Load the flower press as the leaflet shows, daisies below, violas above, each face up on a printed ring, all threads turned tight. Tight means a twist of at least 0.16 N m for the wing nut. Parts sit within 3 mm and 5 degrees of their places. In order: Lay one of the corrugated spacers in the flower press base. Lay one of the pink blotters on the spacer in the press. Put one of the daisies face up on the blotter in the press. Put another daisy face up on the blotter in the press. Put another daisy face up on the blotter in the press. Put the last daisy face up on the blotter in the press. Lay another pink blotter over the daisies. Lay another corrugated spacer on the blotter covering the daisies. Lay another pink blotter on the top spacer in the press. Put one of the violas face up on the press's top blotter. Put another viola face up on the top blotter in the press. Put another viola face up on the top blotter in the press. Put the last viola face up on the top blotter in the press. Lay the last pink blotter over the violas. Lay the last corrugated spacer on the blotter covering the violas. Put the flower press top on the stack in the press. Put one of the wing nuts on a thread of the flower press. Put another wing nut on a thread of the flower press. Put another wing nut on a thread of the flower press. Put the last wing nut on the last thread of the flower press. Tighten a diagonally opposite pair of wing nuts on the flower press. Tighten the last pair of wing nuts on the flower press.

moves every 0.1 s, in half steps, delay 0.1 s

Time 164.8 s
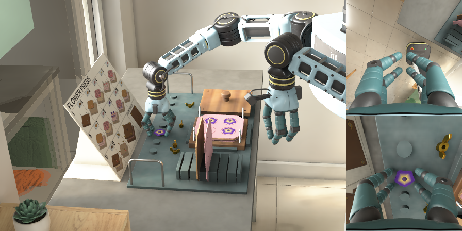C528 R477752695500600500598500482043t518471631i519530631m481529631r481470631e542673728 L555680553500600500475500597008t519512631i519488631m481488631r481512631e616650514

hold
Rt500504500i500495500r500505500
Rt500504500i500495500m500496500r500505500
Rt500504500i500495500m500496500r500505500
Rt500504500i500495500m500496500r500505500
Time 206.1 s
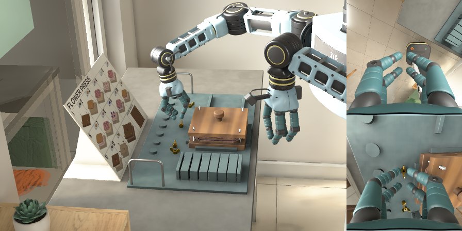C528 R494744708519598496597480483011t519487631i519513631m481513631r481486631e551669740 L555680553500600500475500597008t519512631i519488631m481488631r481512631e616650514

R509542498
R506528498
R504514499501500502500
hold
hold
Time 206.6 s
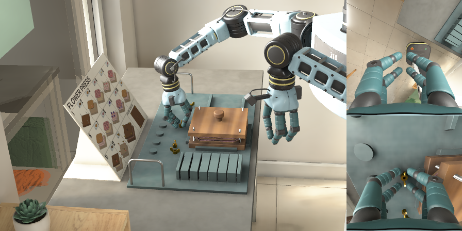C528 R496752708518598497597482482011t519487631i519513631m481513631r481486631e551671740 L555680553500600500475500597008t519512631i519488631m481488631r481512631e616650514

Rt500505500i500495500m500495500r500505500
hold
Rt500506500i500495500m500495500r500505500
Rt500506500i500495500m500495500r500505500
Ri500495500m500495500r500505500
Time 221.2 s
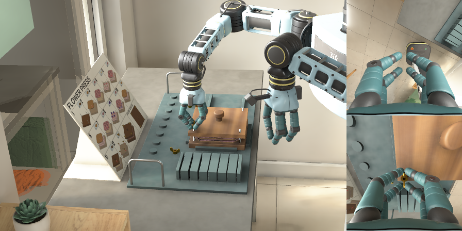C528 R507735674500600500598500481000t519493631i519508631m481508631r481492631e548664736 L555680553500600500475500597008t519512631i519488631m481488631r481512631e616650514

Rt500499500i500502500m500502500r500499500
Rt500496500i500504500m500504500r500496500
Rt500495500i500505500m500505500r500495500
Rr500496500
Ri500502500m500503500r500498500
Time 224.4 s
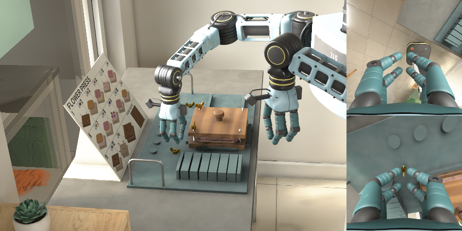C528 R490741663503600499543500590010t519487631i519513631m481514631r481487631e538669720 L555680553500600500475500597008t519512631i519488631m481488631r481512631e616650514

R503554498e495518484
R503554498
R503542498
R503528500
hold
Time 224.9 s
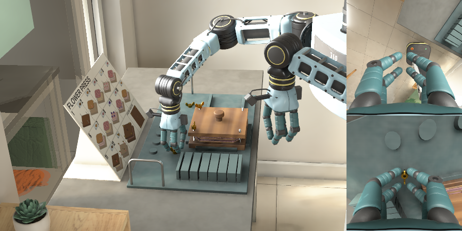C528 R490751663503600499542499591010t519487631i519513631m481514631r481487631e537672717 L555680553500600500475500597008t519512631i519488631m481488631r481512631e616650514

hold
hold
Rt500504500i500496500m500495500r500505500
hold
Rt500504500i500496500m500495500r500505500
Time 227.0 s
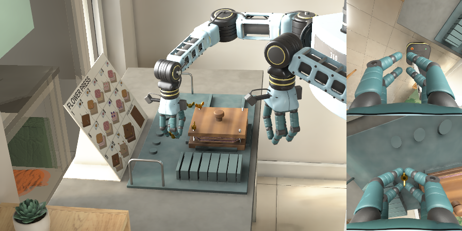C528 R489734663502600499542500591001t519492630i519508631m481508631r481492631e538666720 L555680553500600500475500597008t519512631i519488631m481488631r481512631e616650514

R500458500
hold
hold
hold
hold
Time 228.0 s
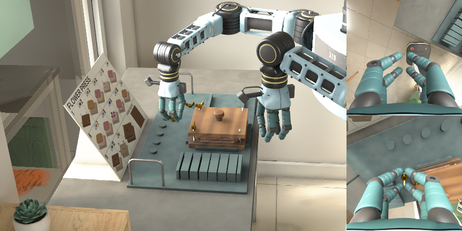C528 R490725672503600499547500588001t519492630i519508631m481508631r481492631e542662725 L550680558500600500481500598008t519512631i519488631m481488631r481512631e610650515

B505499431
B505499429
B505499434
B504499443
B503499456
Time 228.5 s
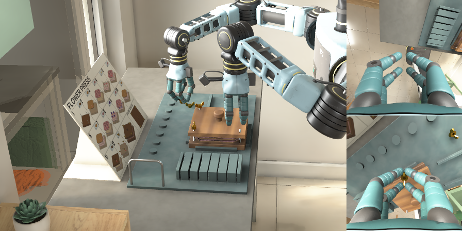C528 R499725705503600498567500575001t519492630i519508631m481508631r481492631e561662744 L530680581500600500505500600008t519512631i519488631m481488631r481512631e579650524

B502499473
hold
hold
hold
hold
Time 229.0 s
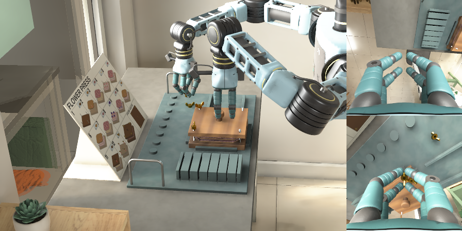C528 R503725714502600498571500570001t519492630i519508631m481508631r481492631e570662750 L525680588500600500511500599008t519512631i519488631m481488631r481512631e568650529

hold
hold
R529498495500524500500
R560498490500550500500
R595498483500578500500
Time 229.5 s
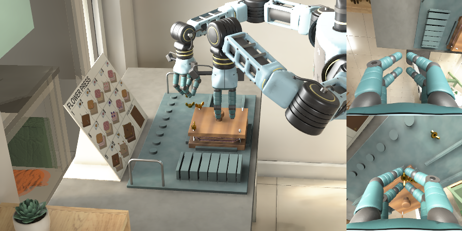C528 R504725713502600498575500566001t519492630i519508631m481508631r481492631e570662750 L525680587500600500511500599008t519512631i519488631m481488631r481512631e568650529

R620498479500598500500
R635500476500610500500
R641500474497618500500
R642502472497620500500
R641502474498618497500
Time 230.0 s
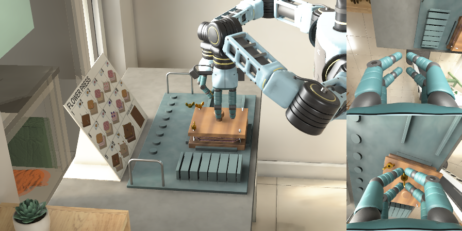C528 R527725709499600497600501505001t519492630i519508631m481508631r481492631e583662761 L525680588500600500511500599008t519512631i519488631m481488631r481512631e568650529

R635508476498612497500e569502531
R621518478498602497500r500505498
R588534483499574498500
R554546489500544497500
R526538495
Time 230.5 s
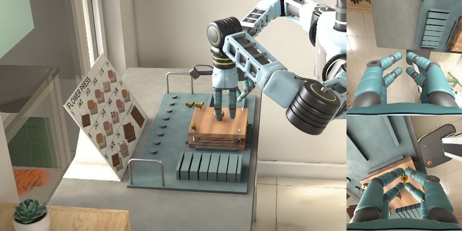C528 R550728705497600497582501442001t519492630i519508631m481508631r481492631e596663767 L526680587500600500511500599008t519512631i519488631m481488631r481512631e568650529

R512524499
R504508499499502498500
hold
hold
hold
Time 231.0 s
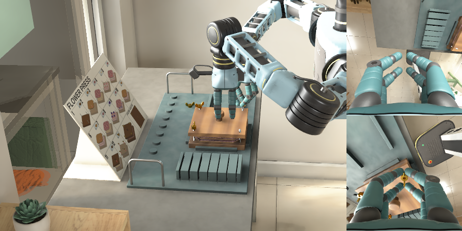C528 R552732704498600497578500438001t519492630i519508631m481508631r481492631e597665767 L525680588500600500511500599008t519512631i519488631m481488631r481512631e568650529

hold
R502506499
R502512499
R502514499
R502514499
hold
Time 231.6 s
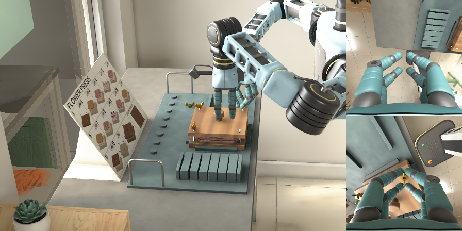C528 R551734704498600497578500438001t519492630i519508631m481508631r481492631e597666767 L525680588500600500511500599008t519512631i519488631m481488631r481512631e568650529

hold
hold
hold
R502502499t500503499i500495498m500494498r500507497
Rt500504498i500494497m500493497r500508496
Rt500501499i500498499m500498499r500503499
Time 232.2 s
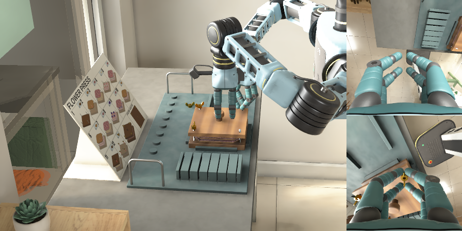C528 R551735704498600497578500438001t519492630i519508631m481508631r481492631e596666767 L525680588500600500511500599008t519512631i519488631m481488631r481512631e568650529

Rt500499500i500502500m500501500r500498500
Rt500496500i500504500m500504500r500496500
Rt500496500i500504500m500504500r500496500
hold
R501496502m500502500r500497500
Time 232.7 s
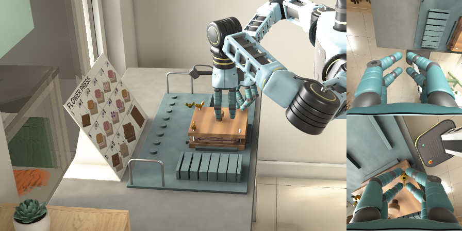C528 R551735704498600497578500438006t519489630i519511630m481511631r481490631e596666767 L525680588500600500511500599008t519512631i519488631m481488631r481512631e568650529

R501472502t500499501
R493446508500504500500i500501501m500501500
R465436534500518500500
R430444566502536499500
R397464596500550497500
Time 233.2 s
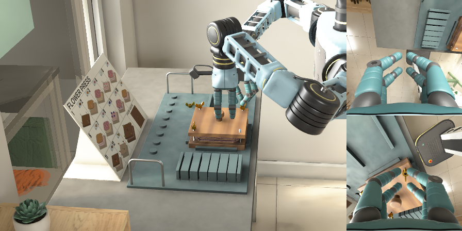C528 R550729705498600497577500436010t519487631i519513631m481513631r481487631e597664767 L525680587500600500511500599008t519512631i519488631m481488631r481512631e568650529

R379482612500558497500
R370492619502562499500e464492485
R368498623503564498500e453488481
R368498623504564499500
R371504621504564499500
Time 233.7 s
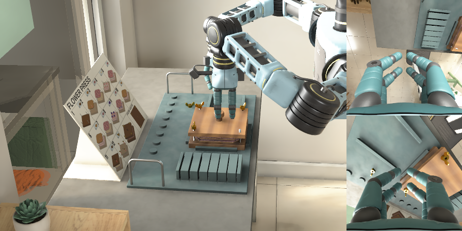C528 R528725726500600498549498413010t519487631i519513631m481514631r481487631e593663766 L525680588500600500511500599008t519512631i519488631m481488631r481512631e568650529

R389536605504554502500
R412570582504544502500
R446592551504528502500
R473594528
R491568512
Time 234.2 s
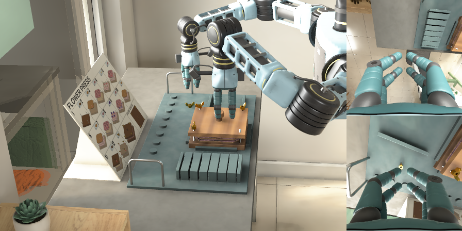C528 R507733745501600499516498401010t519487631i519513631m481514631r481487631e581665759 L525680588500600500511500599008t519512631i519488631m481488631r481512631e568650529

R500540503
hold
hold
hold
hold
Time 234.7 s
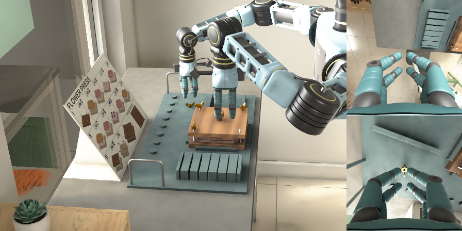C528 R505742746500600500513500401010t519487631i519513631m481514631r481487631e579668758 L525680588500600500511500599008t519512631i519488631m481488631r481512631e568650529

hold
R503518500500502500500
R504538499500504500500
R504554499
R503554500
R503542500
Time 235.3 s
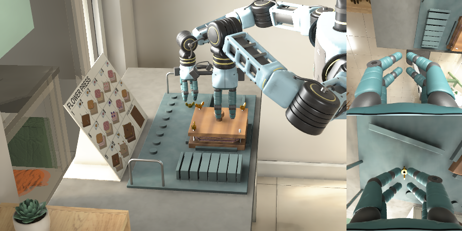C528 R506746746500600500512500401010t519487631i519513631m481514631r481487631e578670757 L525680588500600500511500599008t519512631i519488631m481488631r481512631e568650529

R503526500
R503514500
hold
hold
Rt500505500i500494500m500495500r500505500
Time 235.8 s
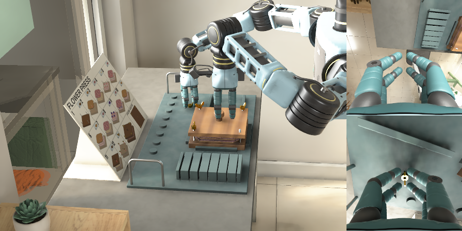C528 R506752746500600500512500401010t519487631i519513631m481514631r481487631e578672757 L525680588500600500511500599008t519512631i519488631m481488631r481512631e568650529

hold
Rt500506500i500494500m500495500r500505500
Rt500506500i500494500m500495500r500505500
Rt500501500i500499500m500495500r500505500
Rt500503498i500494497m500496498r500504498
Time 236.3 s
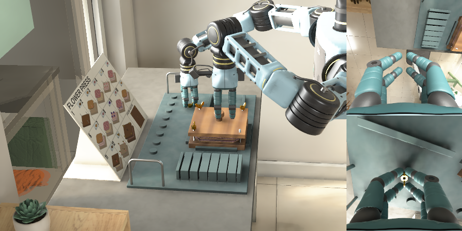C528 R506752746500600500512500401001t519492632i519509632m481509631r481491631e578672757 L525680588500600500511500599008t519512631i519488631m481488631r481512631e568650529

hold
hold
hold
hold
R503460498
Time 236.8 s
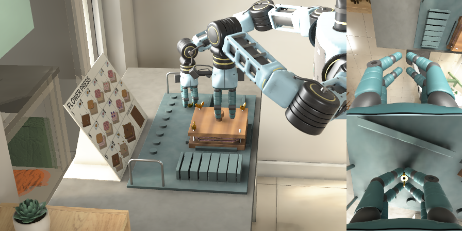C528 R506752746500600500512500401000t519492631i519508631m481508631r481492631e578672757 L525680588500600500511500599008t519512631i519488631m481488631r481512631e568650529

R503420498
R503372498
R509350488500496500500
R527366449500482500500e521450514
R549404403500464500500e522460513
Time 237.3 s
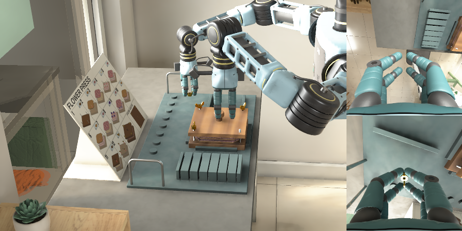C528 R506737746500600500512500401000t519492631i519508631m481508631r481492631e580667759 L525680588500600500511500599008t519512631i519488631m481488631r481512631e568650529

R569446362500450500500
R580474341500442497500
R586488332500438497500
R586496329499436498500
R588498328499436498500
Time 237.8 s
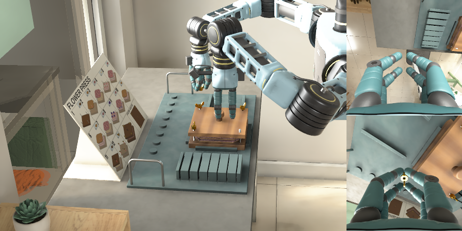C528 R517725722499600501541501409000t519492631i519508631m481508631r481492631e583662761 L525680588500600500511500599008t519512631i519488631m481488631r481512631e568650529

R589502327499436498500
R589502327499436498500e434494450
R588502328499436498500e424490432
R587504331498436497500
R581512343498440497500
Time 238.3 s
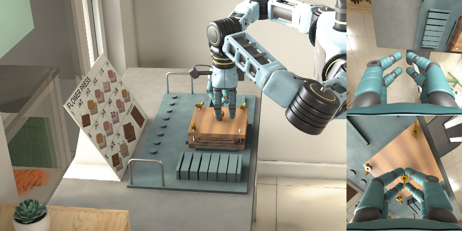C528 R533725689499600501575502434000t519492631i519508631m481508631r481492631e573661753 L525680587500600500511500599008t519512631i519488631m481488631r481512631e568650529

R563530382499456498500
R540548424497472500500
R522546463497486500500
hold
hold
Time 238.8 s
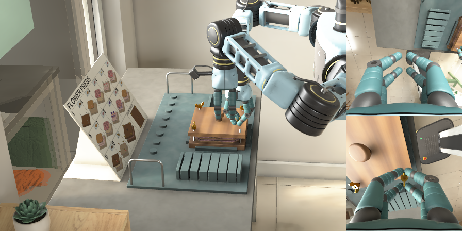C528 R544731667500600501590501457000t519492631i519508631m481508631r481492631e561663740 L525680587500600500511500599008t519512631i519488631m481488631r481512631e568650529

hold
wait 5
R502500503
hold
hold
hold
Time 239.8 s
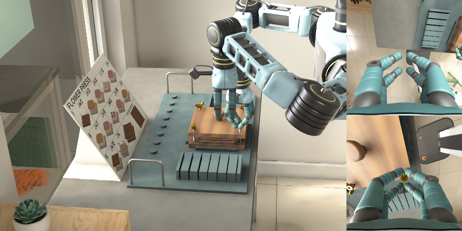C528 R544732666500600500591500458000t519492631i519508631m481508631r481492631e561664740 L525680587500600500511500599008t519512631i519488631m481488631r481512631e568650529

R504504502
R504510502
R504514502
R504514502
hold
hold
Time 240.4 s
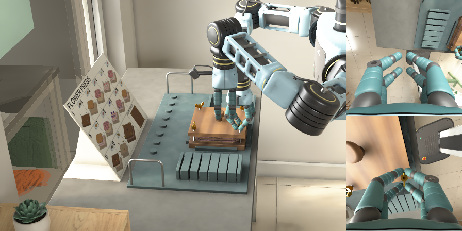C528 R545734667500600500591500458000t519492631i519508631m481508631r481492631e561665740 L525680587500600500511500599008t519512631i519488631m481488631r481512631e568650529

hold
R501502502
hold
hold
R502500499
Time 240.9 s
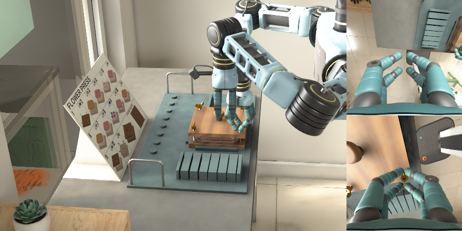C528 R545735666500600500591500458000t519492631i519508631m481508631r481492631e561665740 L525680587500600500511500599008t519512631i519488631m481488631r481512631e568650529

hold
R504498499
R506498501
R505498504
hold
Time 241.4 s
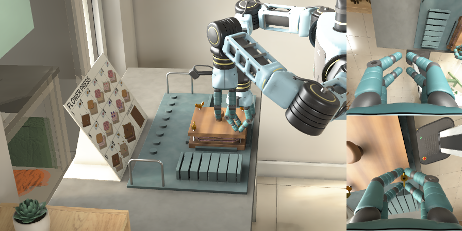C528 R545735666500600500591500458000t519492631i519508631m481508631r481492631e561665739 L525680587500600500511500599008t519512631i519488631m481488631r481512631e568650529

R504500505
R501500504
hold
R500498503
R498498501
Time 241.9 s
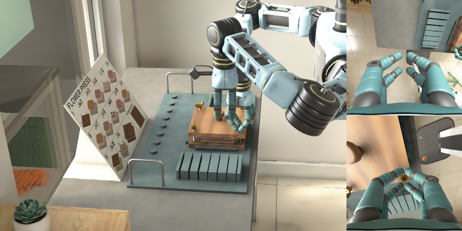C528 R545735666500600500591500458000t519492631i519508631m481508631r481492631e561665740 L525680587500600500511500599008t519512631i519488631m481488631r481512631e568650529

R500498500
R502500499
R504500499
R506500498
R506498501
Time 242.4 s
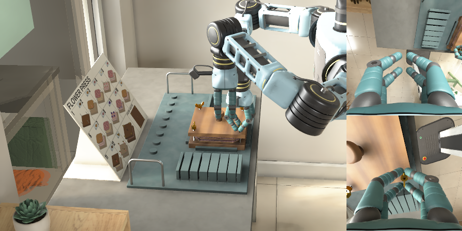C528 R544735666500600500591500458000t519492631i519508631m481508631r481492631e561665740 L525680587500600500511500599008t519512631i519488631m481488631r481512631e568650529

R502498503
hold
hold
hold
R502502503 L507510520500484500500
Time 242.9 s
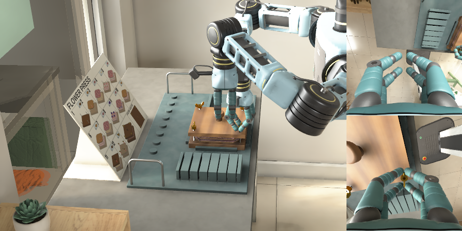C528 R545735666500600500591500458000t519492631i519508631m481508631r481492631e561665740 L525680587500600500511500599008t519512631i519488631m481488631r481512631e568650529

Rt500502499i500496499m500498499r500502499 L512522539500466500500
Rt500501500i500499500m500499500r500501500 L517538562500444500500
R502498503500494500500t500499500i500501500m500501500r500499500 L520546580500430500500
R502474503500468500500t500497500i500503500m500503500r500497500 L523554593500418500500
R501450512500434500500t500499500i500500499m500501500r500499500 L525558599500412500500e453488543
